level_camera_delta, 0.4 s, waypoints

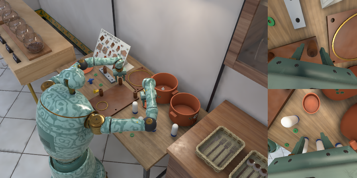R 89 1273 1078, 0 100 0, 99 0 16, 54. L -135 1356 1423, 1 100 0, 98 -1 18, 54. Base. Camera 1429, -1 72 70, 100 1 0

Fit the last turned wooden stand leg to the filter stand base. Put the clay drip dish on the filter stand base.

R501507508500486500540 L500487500 B500500500
